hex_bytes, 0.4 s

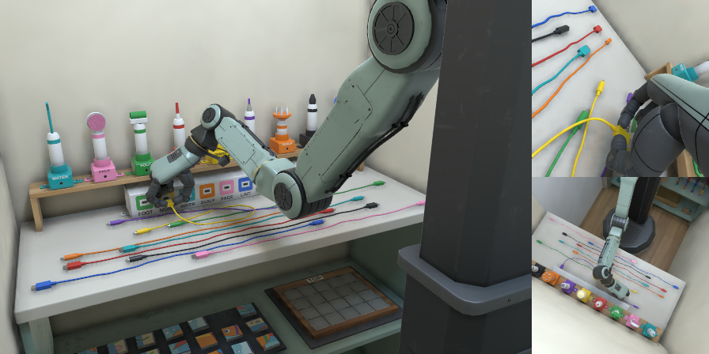R -264 493 1129, -15 97 21, -91 -6 -40, 4, tips 23 40 129, 26 71 130, 8 54 74, -13 52 66. Base. Camera 533, -1 35 94, 100 2 0

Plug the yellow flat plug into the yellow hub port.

7A17F981780681A7E2FFF800800800800800800800800800800800800800800800
